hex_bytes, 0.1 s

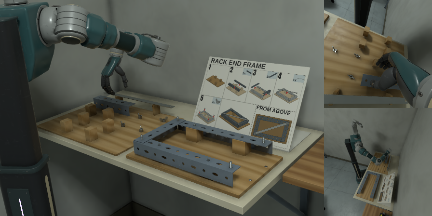R -226 502 1673, 28 96 6, -81 27 -51, 51, tips 16 14 124, 21 79 126, 4 80 125, -12 80 121, -28 83 109. Base. Camera 633, -3 34 94, 100 7 0

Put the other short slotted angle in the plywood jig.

6C67D882B8157B16F1793800800800800800800800800800800800800800800800800800800
